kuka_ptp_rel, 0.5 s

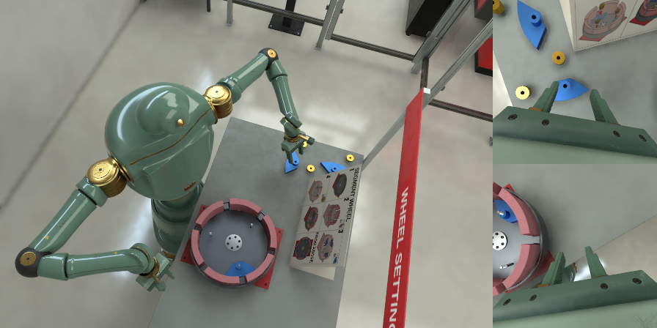R joints 106 78 -107 135 -133 81 26, 404 -303 1030, 37 8 -93, 20 -98 0, 39. L joints 103 103 -118 129 -135 67 16, 346 450 960, 37 1 -93, 3 -100 0, 60. Torso joints 371. Base. Camera 654 -259 2307, -28 34 -90, 68 73 6

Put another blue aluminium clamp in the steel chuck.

R: PTP_REL {A1 0.08, A2 0.02, A3 0.05, A4 0.06, A5 0.03, A6 0.11, A7 -0.03}
L: PTP_REL {A1 0.09, A2 2.89, A3 -3.48, A4 -1.85, A5 0.20, A6 -4.31, A7 -1.90}
